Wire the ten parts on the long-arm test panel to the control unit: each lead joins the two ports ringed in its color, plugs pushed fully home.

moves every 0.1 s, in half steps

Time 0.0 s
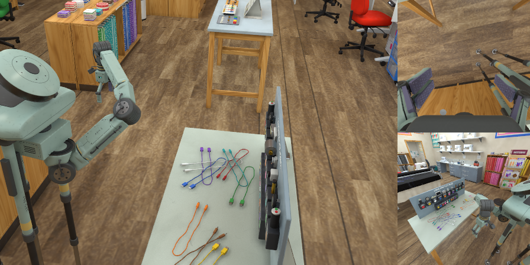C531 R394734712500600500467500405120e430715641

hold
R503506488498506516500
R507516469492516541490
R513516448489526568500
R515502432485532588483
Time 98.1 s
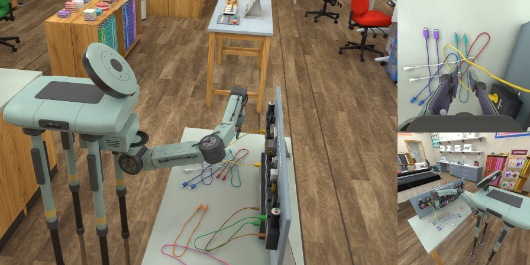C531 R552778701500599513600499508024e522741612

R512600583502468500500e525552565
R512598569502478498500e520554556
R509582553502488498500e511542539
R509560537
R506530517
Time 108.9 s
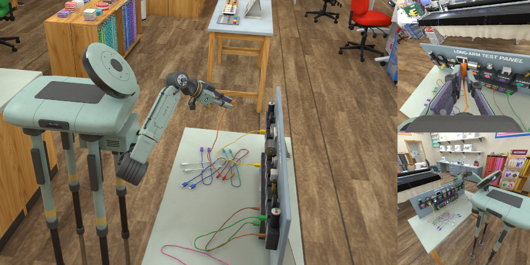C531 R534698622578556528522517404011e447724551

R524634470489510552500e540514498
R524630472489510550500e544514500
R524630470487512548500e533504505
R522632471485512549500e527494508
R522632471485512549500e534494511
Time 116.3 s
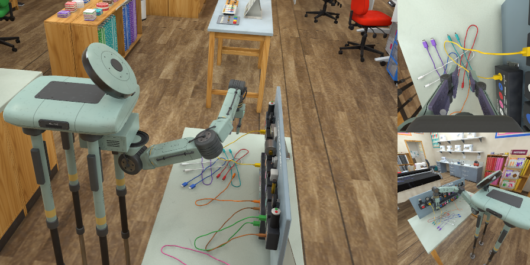C531 R552765698503599513597500476024e516731606

R514544627502444498500e538534614
R514576603502446498500e530548587
R511604581502446498500
R509622547500456500500
R505624522500468500500e517568508
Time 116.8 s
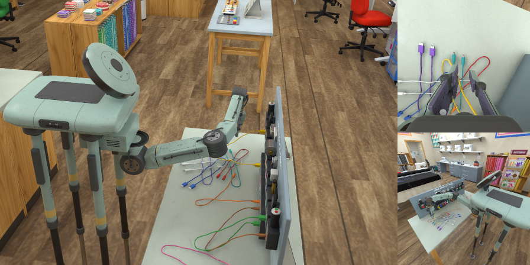C531 R554786719497599513598500519024e525745628

R503604506502482500500e511552490
R502576500
R502540498
R500514500
hold
hold
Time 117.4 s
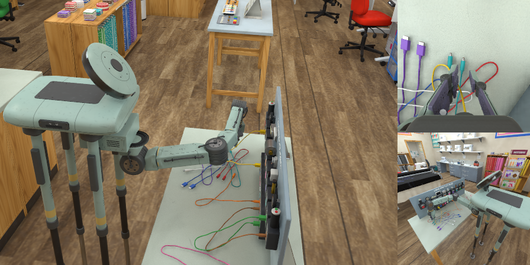C531 R554803720496599513596500527024e526753627

R502468498500502500500
R502432498500504500500
R500406500500506498500e489448508
R498404502500506500476e488444514
R497400508500506500500e487448524
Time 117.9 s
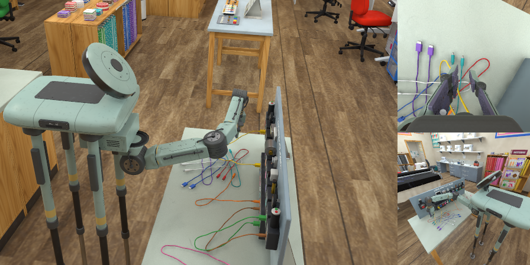C531 R554785720497599514597500523023e524744629

R494418517500506500500e488460530
R491484523500508500500e497492523
R491554521500508500500e507522509
R496596515500506500500e511540492
R501602506500506500500e512546488
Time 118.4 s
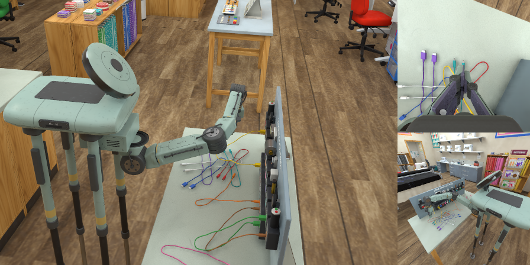C531 R553786724498599514599500517000e524744633

R500604500500506500500e512550486
R499598496500506500524e510548484
R503570481e507536475
R505536467e503520465
R502512473e500506474
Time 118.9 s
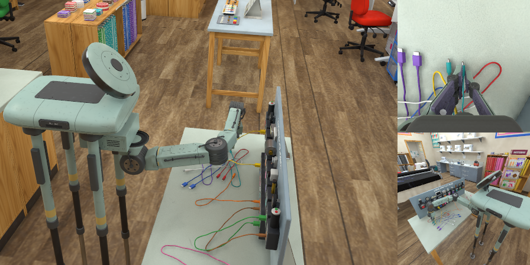C531 R553807721498599513599500513008e527754627

Re498500488
R500500500
hold
hold
hold
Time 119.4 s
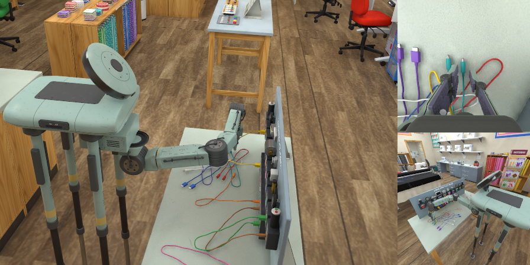C531 R553807720499599514599500513024e526754626

R498514500486498498500
R498528500473496498500
R498530502479496497500
R500526500
R500516498498500500500
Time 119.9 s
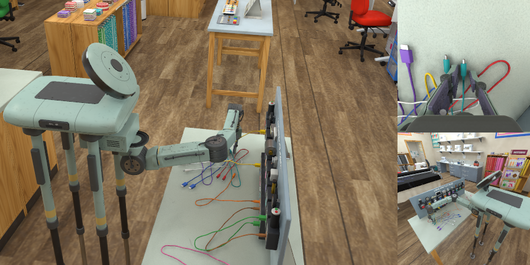C531 R553813720500600501599500515024e526754633

R500508500
R500506500
hold
R500506500500500500490
R500506500500500500490
R500506500500500500490
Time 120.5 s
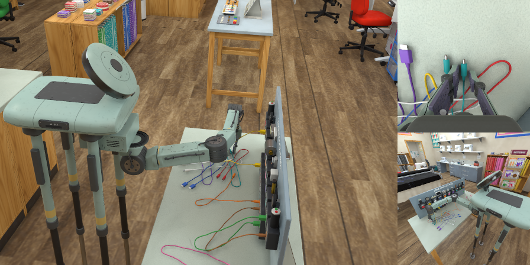C531 R553813720500600500599500515018e526755633

R502504500500500500482
hold
hold
hold
hold
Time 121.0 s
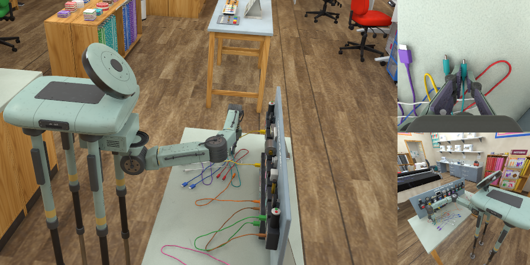C531 R553813720500600500599500515010e527755633

hold
hold
R500470500500502500500e496478499
R500432500500504500500e492458501
R496394499502508500500e490448501
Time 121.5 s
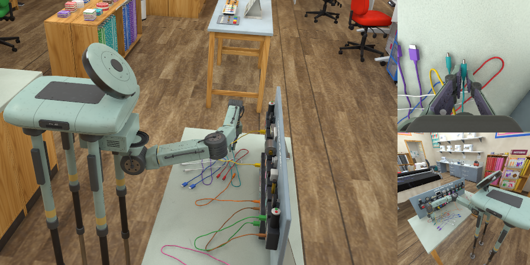C531 R553804720500600500599500513010e526750634

R491374495502512500500e486440498
R489364491502516500500e482434501
R484366488502518502500e480436499
R478368487506518499500e476434489
R473366484511518494500e475436477
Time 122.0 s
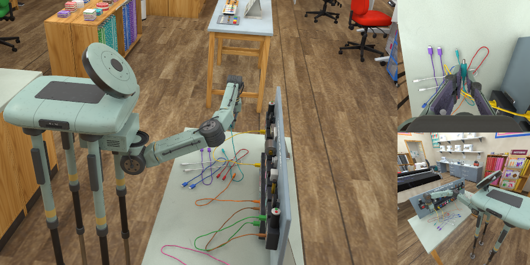C531 R549769717502600505600498498010e521734632

R469368482519518489500e472442457
R469370482528518486500e481460448
R471372484536518483500e485478437
R474372485542518480500e489492439
R471368484546518480500e490498441
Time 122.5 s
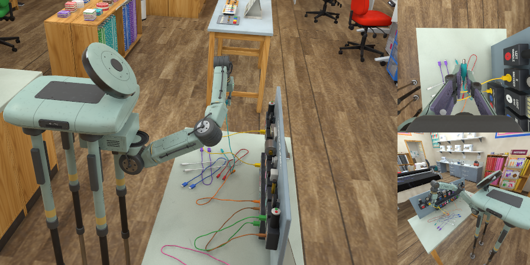C531 R541733712520592533597487479010e516724618

R471366484548516479500e488500445
R471366484550516479500e494508458
R471366484552516481500
R473368484552514483500
R471366484552512483500e495502478
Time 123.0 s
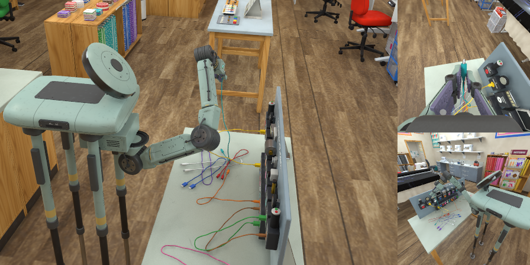C531 R533698708541564565590485458010e513724606

R471366484552512483500e501506492
R471364484554512482500
R471364484554510484500
R471362482554508484500
R473366480553506487500
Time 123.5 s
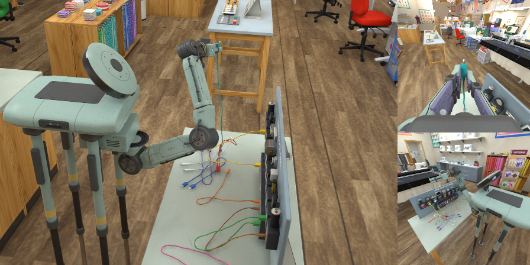C531 R525665703553526581584495446010e511723604

R472366472551504489500e489486493
R474380445544502494500
R478406418534502499500
R487446391527502504500
R496488373519502509500
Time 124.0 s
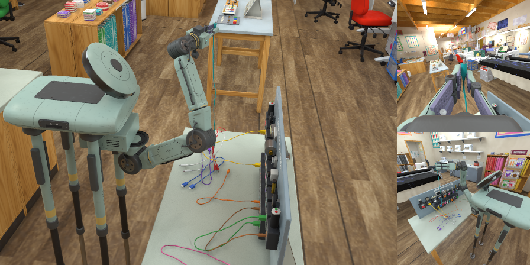C531 R519638682556493582582513445010e508721599

R502518367514502514500e497550434
R506534370508502517500e493550434
R506540370505502520500e487548435
R506540372503502520500e476540431
R506540368501502522500e468534432
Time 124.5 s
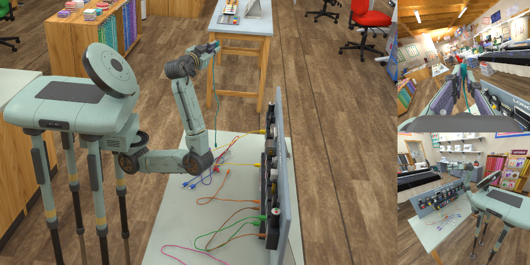C531 R520647647559496581578530445010e506734581

R506540370499502522500e468528442
R506540372497504523500
R506540372497504525500
R507546374494506527500e452514446
R509556390491506525500e428514429
